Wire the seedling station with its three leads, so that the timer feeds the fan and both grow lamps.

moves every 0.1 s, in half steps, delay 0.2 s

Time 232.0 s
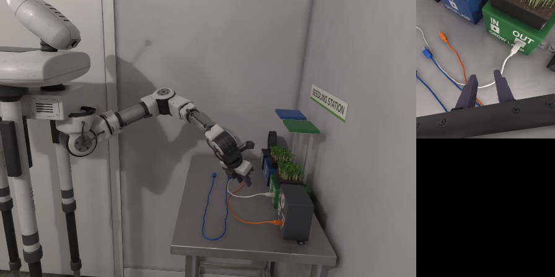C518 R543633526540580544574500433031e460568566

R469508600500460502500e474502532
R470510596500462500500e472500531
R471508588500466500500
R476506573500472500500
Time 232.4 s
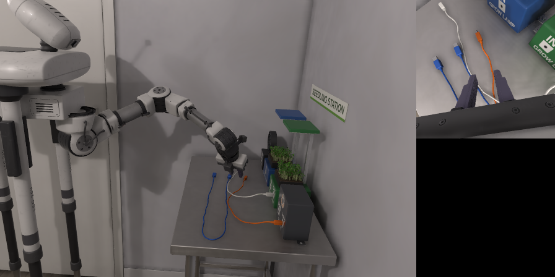C518 R536635547526581553590500456031e454568574

R483506550500480500500
R488504532502488500500
R495502515502494500500
hold
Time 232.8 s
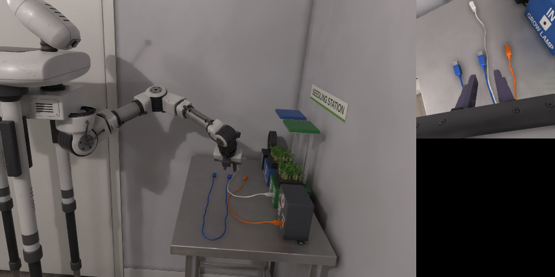C518 R531637562515581557597499476031e450569579

hold
hold
R501506504
R504516513
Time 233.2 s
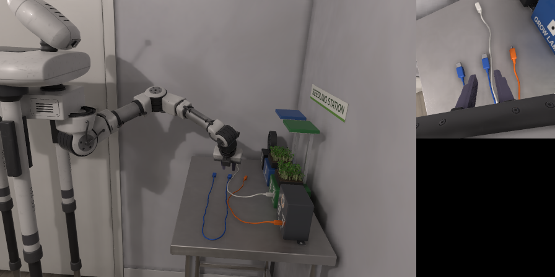C518 R531637564513580558598500478031e450569579

R507534528
R510546536e501522508
R510548536e501522508
R509538530e501520506
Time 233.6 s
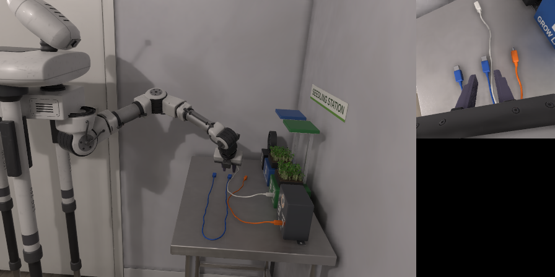C518 R532642568513580558598500478031e450571580

R504530521e501516504
R503522515
hold
hold
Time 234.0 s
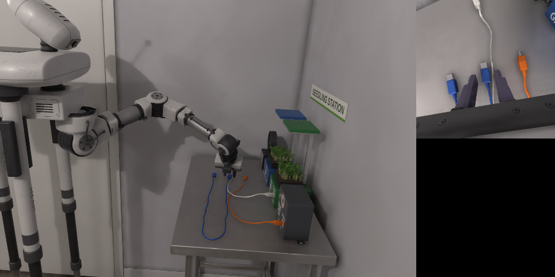C518 R533649574513580558598500478031e450576581

R500500500
R500500500500500500469
hold
hold
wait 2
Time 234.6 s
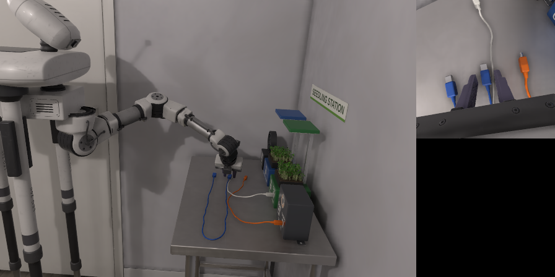C518 R533650574513580558598500478031e450576582

hold
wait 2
R500494498500504500500
R501484496500508500500
R501468494500516500500
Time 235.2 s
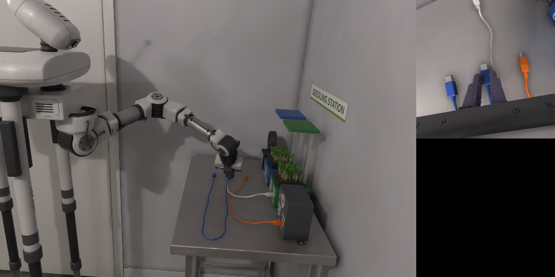C518 R533650574513580558598500478016e450576582

R504458491500524500500
R506454479498532500500
R509456465500536500500e479468506
R513466450500538500500e487480504
